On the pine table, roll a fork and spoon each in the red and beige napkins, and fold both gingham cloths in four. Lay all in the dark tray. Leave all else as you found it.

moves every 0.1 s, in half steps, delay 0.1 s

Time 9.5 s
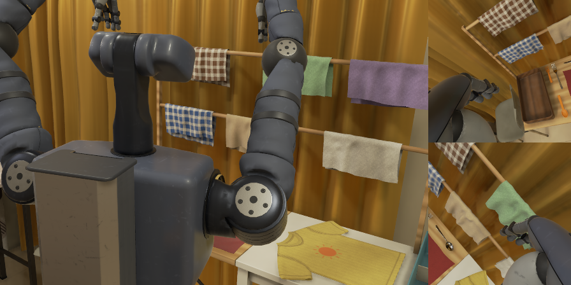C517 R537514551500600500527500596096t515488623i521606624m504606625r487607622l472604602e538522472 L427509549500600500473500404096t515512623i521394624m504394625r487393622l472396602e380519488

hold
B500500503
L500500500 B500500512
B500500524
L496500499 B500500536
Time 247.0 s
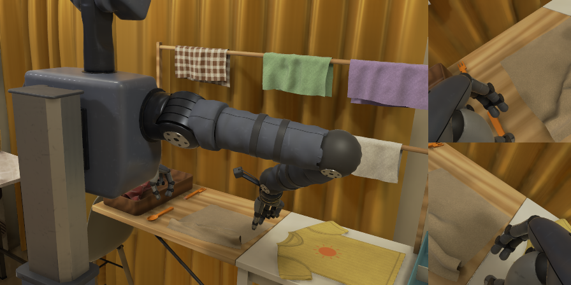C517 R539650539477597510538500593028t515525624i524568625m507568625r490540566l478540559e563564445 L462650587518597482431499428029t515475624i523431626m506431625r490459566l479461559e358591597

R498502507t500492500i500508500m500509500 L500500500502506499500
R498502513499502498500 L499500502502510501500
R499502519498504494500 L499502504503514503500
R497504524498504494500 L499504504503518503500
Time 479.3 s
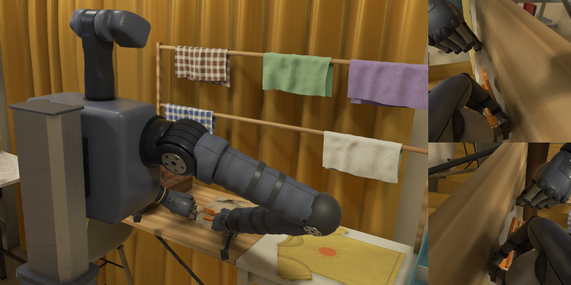C517 R521671558543564564417500555000t516540622i517554623m507545563r490542557l478542551e562602457 L487671586542564564417500555000t516460622i517446623m507455563r490459557l478459551e388599606

Ri501494498r500501499 Li501507498r500498499
hold
Ri501493498 Lt501492497
Lt501491497i501508497
Ri501492497r500501500
Rt501509497
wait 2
R500500500498500501500 L500502500
R500496500496500501500 L499498498496500501500
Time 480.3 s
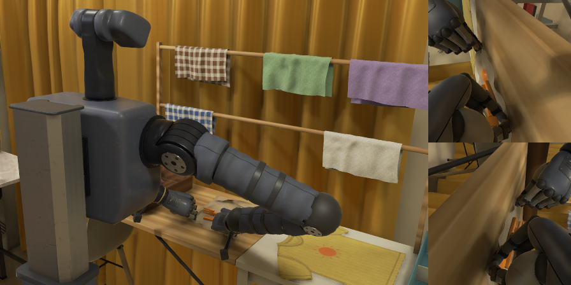C517 R521671558542564564417500555000t516540623i517554623m507545563r490543556l478542551e562602457 L487671586543564564417500555000t515460623i517446623m507455563r490457556l478459551e388599606

R499492498495500504500t500507498i501494498 L497492497495500504500
R496488495495500504500t500503500i500498500 L497488497495500504500t501493498i501506498
R494490493493500504500t500501500i500499500m500500501 L496490493493500504500t500497500i500502500
R493494492491500505500t500502500r500499501l500500501 L493494490492500507500t500499500i500501500m500500501r499500501l500500501
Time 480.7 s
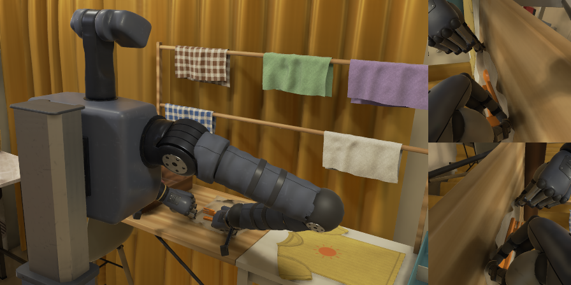C517 R521669558541567562417500555000t516540623i516555624m507545563r490543556l478542551e563600457 L487669585541567561417500556000t515460623i516445624m507455563r490457556l478459551e388597607

R495494491490500507500t500503499i500497499m500499502 L490496488490500507500t500498500r499501501
R492496488486500510500 L490496486486500508500t500497499i500503499m500500502r500501502e511470507
R489496485483500512500r500500501l501499501 L489494485483500512500l501500501e513462509
R489494485483500512500 L488494483483500513500
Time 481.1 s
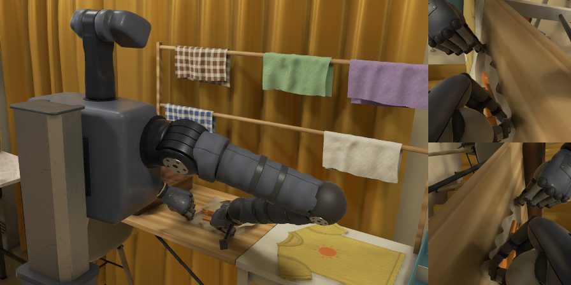C517 R519668555536575555417500555000t515540623i516555624m507544565r490542557l478542552e564597458 L485668582537575555417500556000t515460623i516445624m507455564r490458557l478459552e389592608

R491494484483500512500 L489496485483500512500
R489496485481500512500 L491496484481500512500
R490496486479500515500 L489494485479500515500
R492496488477500515500 L489494485477500515500
